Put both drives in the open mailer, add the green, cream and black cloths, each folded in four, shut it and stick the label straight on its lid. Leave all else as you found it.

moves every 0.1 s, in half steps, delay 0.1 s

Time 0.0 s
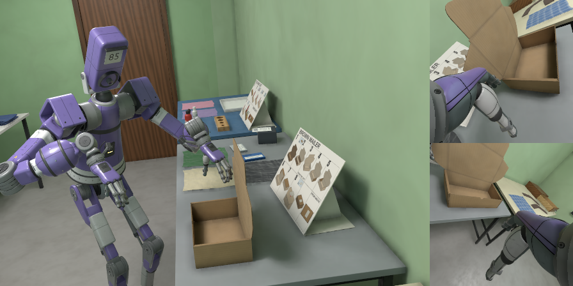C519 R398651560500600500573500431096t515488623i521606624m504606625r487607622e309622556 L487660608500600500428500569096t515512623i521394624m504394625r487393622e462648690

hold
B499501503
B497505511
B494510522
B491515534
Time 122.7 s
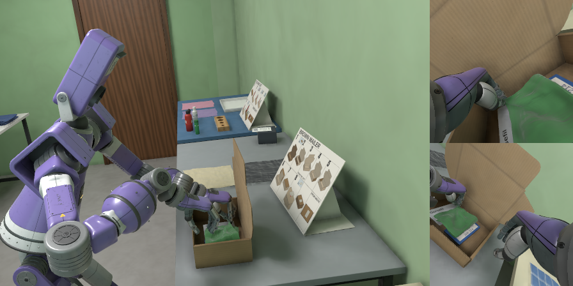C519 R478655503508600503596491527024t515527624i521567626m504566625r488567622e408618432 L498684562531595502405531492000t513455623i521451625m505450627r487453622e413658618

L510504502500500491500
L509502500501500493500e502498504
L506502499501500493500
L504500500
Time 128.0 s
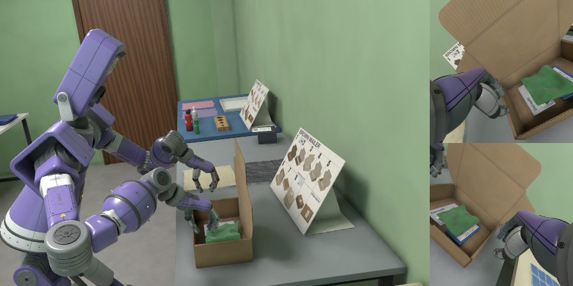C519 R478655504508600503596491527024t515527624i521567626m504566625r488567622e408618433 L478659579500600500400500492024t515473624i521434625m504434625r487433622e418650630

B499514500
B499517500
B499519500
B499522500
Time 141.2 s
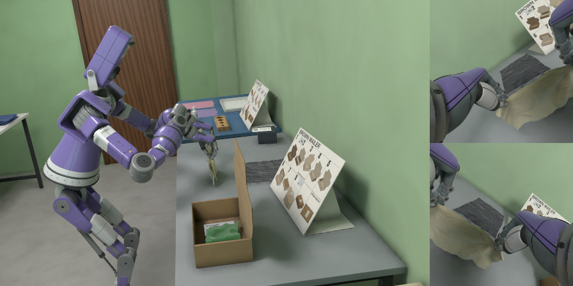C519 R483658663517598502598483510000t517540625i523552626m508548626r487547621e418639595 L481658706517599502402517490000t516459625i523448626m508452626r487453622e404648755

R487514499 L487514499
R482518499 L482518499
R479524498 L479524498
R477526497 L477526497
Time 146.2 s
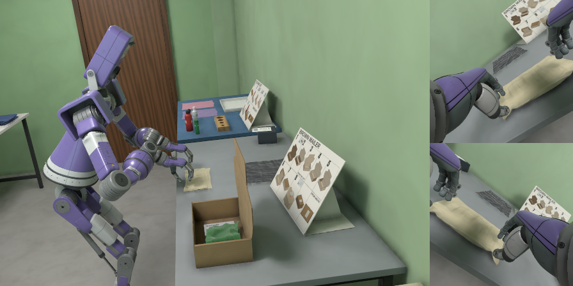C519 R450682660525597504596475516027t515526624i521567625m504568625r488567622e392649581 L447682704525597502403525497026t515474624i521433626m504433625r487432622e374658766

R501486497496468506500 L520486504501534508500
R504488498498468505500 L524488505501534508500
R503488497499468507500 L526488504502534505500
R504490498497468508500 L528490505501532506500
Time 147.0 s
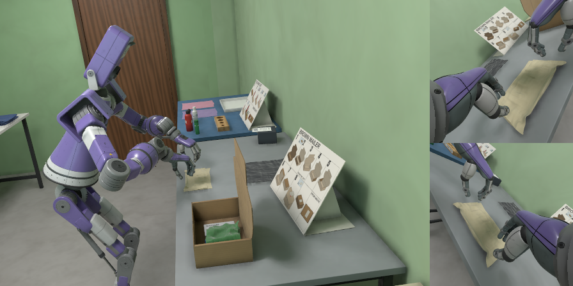C519 R450677659514599508581484557027t515526624i521567625m504568625r488567622e397632570 L456677705515599495410515541026t515474624i521433626m504433625r487432622e384644779

R504498498496468506500 L526496504502532505500
R503498501498468505500 L521500502502532505500
R503500501498470505500 L518500501502532505500
R503500501497468503500 L518500501502534504500
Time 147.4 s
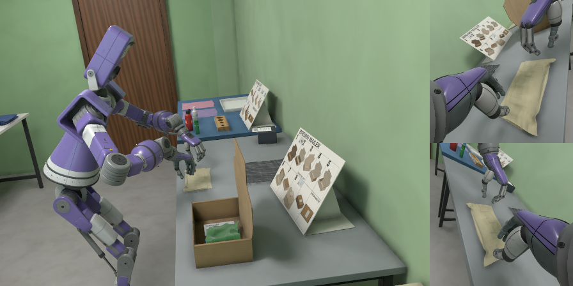C519 R451676659508599508564489576027t515526624i521567625m504568625r488567622e401626569 L462676706509599494424511564026t515474624i521433626m504433625r487432622e391636781

R503500503496468502500 L517500499503534503500
R504500505496466502500 L516500497503534503500
R503500507496466502500 L515500495503532503500
R506500508496466502500 L516500493503532501500
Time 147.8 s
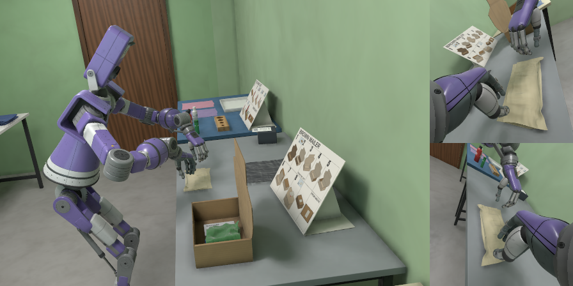C519 R451677659505600507548492587027t515526624i521567625m504568625r488567622e404623569 L465677705505600494439508579026t515474624i521433626m504433625r487432622e395634780

R503500512496468502500 L516502491503534501500
R503500512496468502500 L516500491503534501500
R503502512496466502500e529494520 L514500487503532503500
R502502514496466502500 L511500486505532502500
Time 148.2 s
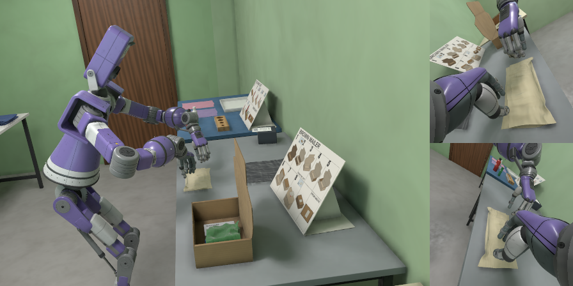C519 R452676662502600505523495597027t515526624i521567625m504568625r488567622e410622573 L468677703503600495461505592026t515474624i521433626m504433625r487432622e403632774

R503502516496468500500 L509502485504534500500e534490474
R500502520496468500500 L508500483503534501500
R499502522496468502500 L506504480503530503500
R499506531496478502500 L505508467503522503500
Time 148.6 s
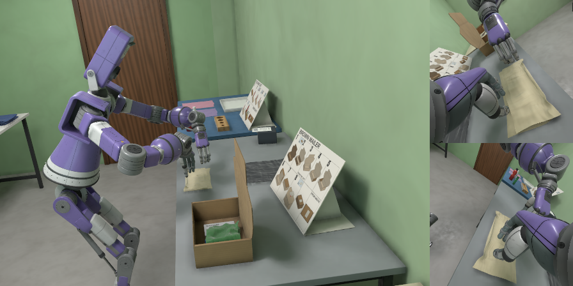C519 R452677665501600502500498600027t515526624i521567625m504568625r488567622e416623579 L470677700501600498484503599026t515474624i521433626m504433625r487432622e410631768

R498514545498488501500 L504514456503512501500
R495520557 L503520444
R493524562 L503522439
R494520555 L501520445
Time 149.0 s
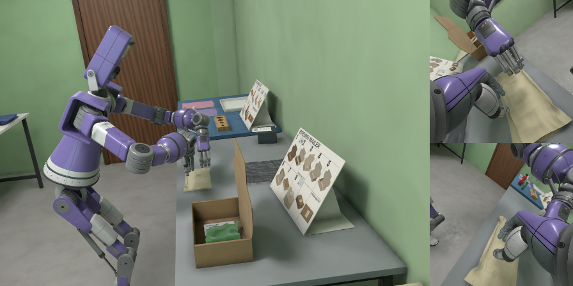C519 R452680675500600501492499600027t515526624i521567625m504568625r488567622e421627588 L471680691500600499492501600026t515474624i521433626m504433625r487432622e415632759

R497514541 L502514460499500498500
R499506522 L502508479
hold
hold
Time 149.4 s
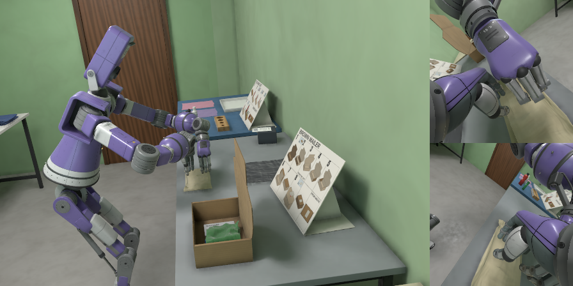C519 R451683682500600501492499600027t515526624i521567625m504568625r488567622e423629592 L471683684500600499492501600026t515474624i521433626m504433625r487432622e416634756

L500500500
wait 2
R500504500t500498500i500502500m500501500r500502500 L500502500t500502500i500498500m500498500r500498500
R502508499 L500506500
R502512499 L500512500
R500516500 L500516500
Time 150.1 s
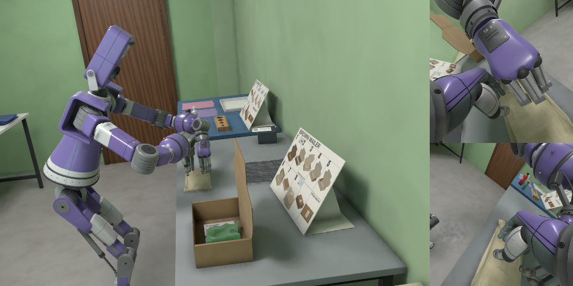C519 R451683682500600501492499600029t515525624i521569625m504569625r488569622e423629592 L471683684500600499492501600028t515475624i521431626m504432625r487431622e416634756

R500520500 L502520499
R502522499 L502522499
R503522501e502502504 L502522499
R503522501 L500522500
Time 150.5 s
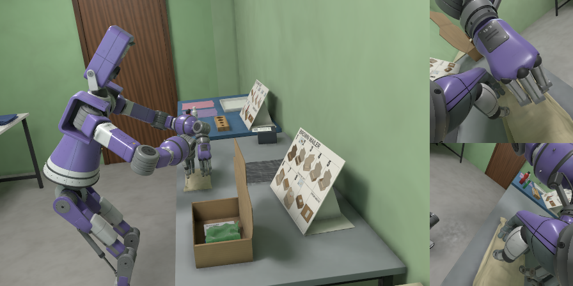C519 R452688682500600501492499600030t515524624i521569625m504569625r488569622e422631593 L471688683500600499492501600030t515475624i521431626m504431625r487430622e415636754

R502520499 L500520500
R500518500 L500518500
R500514500 L502514499
R500510500 L501510502
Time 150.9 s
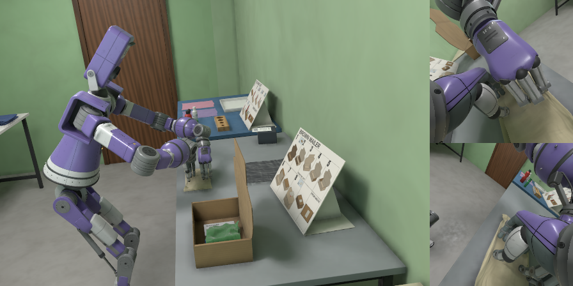C519 R452692682500600501492499600030t515524624i521569625m504569625r488569622e422632594 L471692683500600499492501600030t515475624i521431626m504431625r487430622e415637753

hold
hold
hold
Rt500505500i500496500m500495500r500494500 Lt500495500i500506500m500504501r500506500
Lm500504500
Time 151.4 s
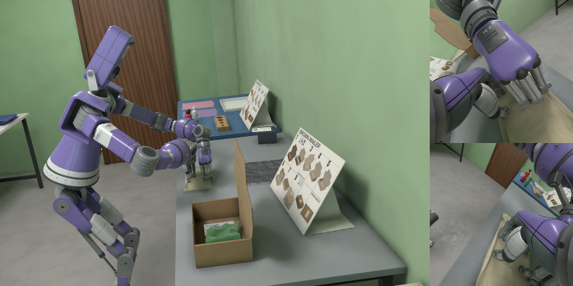C519 R452692682500600501492499600029t515524624i521569625m504568625r488568622e422632594 L471692683501600499492501600029t515475624i521431626m504432625r487431622e415637753

Ri500496500m500495500r500494500 Lt500495500i500506500m500505500r500506500
Rt500505500i500496500m500495500r500494500 Lt500495500i500507500m500505500r500506499
Rt500505500i500496500m500495500r500494500 Lt500496500i500506500m500505500r500506500
Ri500496500m500495500r500494500 Lt500496500i500507500m500505500r500506500
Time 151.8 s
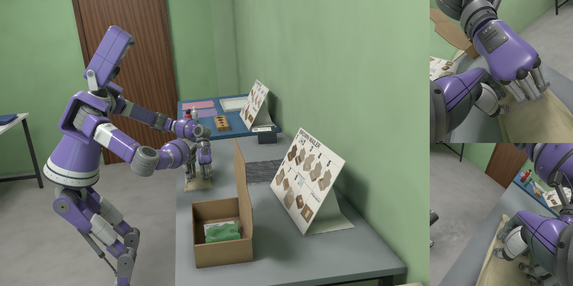C519 R452692682500600501492499600020t515529625i521564625m504562626r488561622e422632594 L471692683501600499492502600018t515470625i521438626m504437625r487438622e415637753

Rt500505500i500495500m500494500r500494500 Lt500495500i500507499m500505500r500505500
Rt500506500i500495500m500494500r500494500 L501506502t500494500i500507499m500505500r500506500
Rt500506500i500495500m500494500r500494499 Lt500494499i500507499m500505500r500506500
Rt500507499i500495500m500494499r500494499 Lt500494499i500506500m500505500r500506500
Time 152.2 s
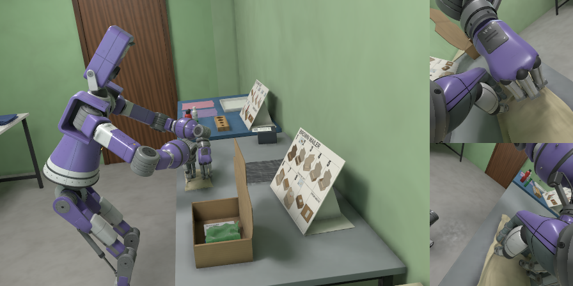C519 R452692682500600501492499600010t515532625i521559625m504556626r488554622e422632594 L471692683501600498492502600010t515468625i521444626m504443625r487445622e415637753

R500506500t500508499i500495500m500494499r500494500 Lt500497499i500503500m500505500r501506500
Rt500503499i500494500m500494499 Li500501499m500506499r501505500
Ri500493499m500494499r500497500 Li499500499m500506499
Ri500493499 Li500498499m500506499
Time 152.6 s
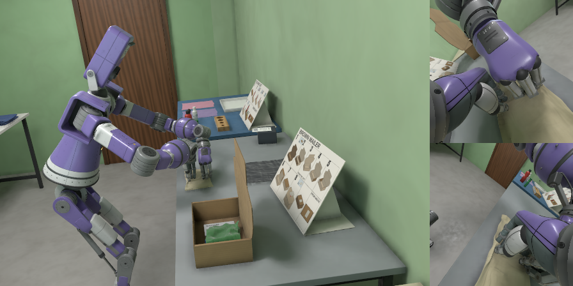C519 R452692682500600501492499600005t515533625i521555626m504552626r488548622e422632594 L471692683501600498492502600005t515468625i521448626m504447626r488452622e415637753

Ri500492498 Lt501491498i499506498m500502499
Rt501512497i500494498 Lt502479493i499514495m500505497
Rt503524492i499489495m500494496 Lt503469487i498520492m501507496
Rt504533486i498485492m501492495 Lt504469486i498521491m501508496
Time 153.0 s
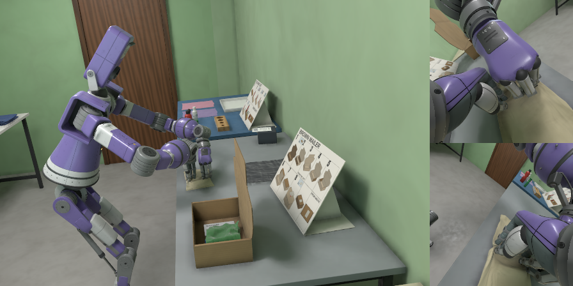C519 R452692682500600502492499600000t514535625i521550625m504548625r488547622e422632594 L471692683500600499492501600000t515463624i521450626m504449625r488453622e415637753

Rt505534485i498483492m501491495
hold
Li497520491
Ri498482492 Lt504470486
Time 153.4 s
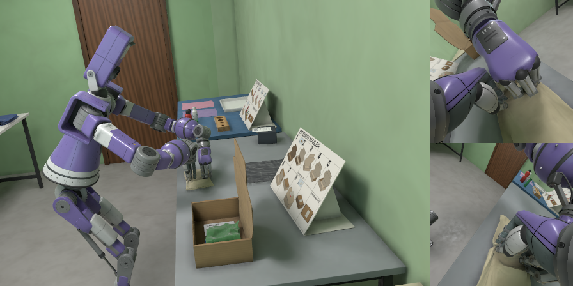C519 R452692682500600502492498600000t514537624i520551625m505549626r488547622e422632594 L471692683501600499492501600000t515463624i521450626m505449625r488453622e415637753

Rt505532485
Ri498482491 Li496520490m500509495
Rm500489494 Li496520490
hold
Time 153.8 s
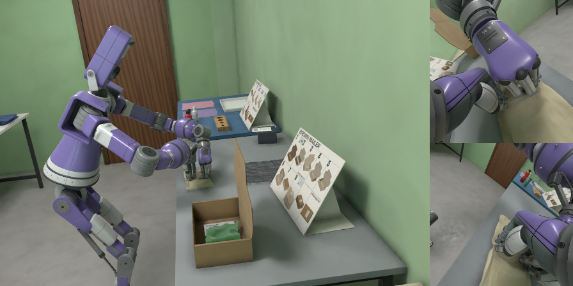C519 R452692682500600502492498600000t515537625i522550625m505550626r488547622e422632594 L472692683501600499492501600000t516462624i523450626m505449625r488453622e415637753

Lt503470486
R497500499 L500500500
R497494499 L500494500
R499484498 L501484502
R499476498 L501474502
